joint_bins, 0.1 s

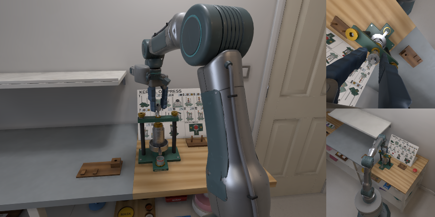R joints -16 14 86 0 79 -9, 527 145 255, 1 0 -100, -43 90 0, 35. Torso joints 71. Base. Camera -180 167 515, 93 -8 -35, -9 -100 -1

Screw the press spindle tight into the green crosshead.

129 127 130 128 127 83 98 128 128 128 128
